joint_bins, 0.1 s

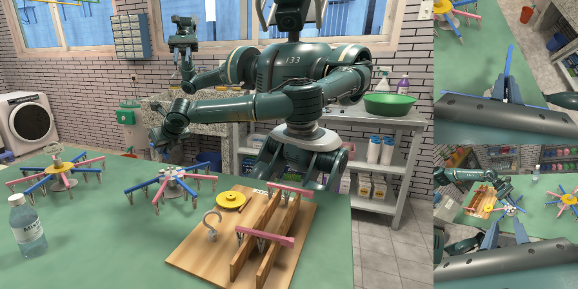R joints 22 70 39 131 -64 96 7, 310 -290 391, 56 56 -62, 71 -71 0, 30. L joints 87 7 -95 67 -59 49 -49, 506 -152 139, -7 -70 -71, -99 10 0, 9. Torso joints 318. Base. Camera 896 559 462, -61 -70 -37, -74 67 -4

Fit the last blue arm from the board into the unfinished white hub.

128 128 128 128 128 128 128 70 125 128 127 127 127 126 126 0 128 128 128 128
